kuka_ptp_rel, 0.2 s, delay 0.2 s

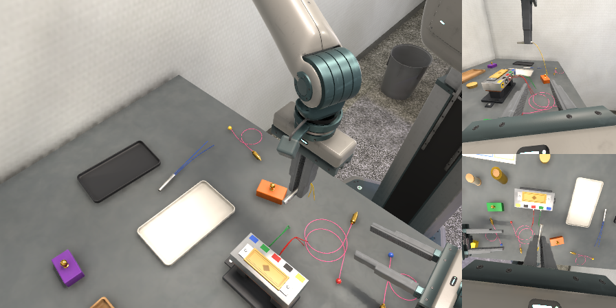R joints 103 7 -110 99 -80 70 71, 537 60 222, 0 0 -100, 30 -95 0, 8. L joints -12 53 -21 116 129 -32 96, 434 183 116, 40 -90 -17, -89 -43 17, 59. Torso joints 797. Base. Camera 830 351 797, -29 -57 -77, -89 45 0

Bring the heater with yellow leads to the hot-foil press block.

R: PTP_REL {A1 -0.79, A2 -2.62, A3 0.41, A4 -2.69, A5 0.16, A6 0.40, A7 -0.67}
R: GRIP(0.2)
L: PTP_REL {A1 0.04, A2 0.01, A3 -0.06, A4 0.04, A5 -0.06, A6 0.07, A7 0.05}
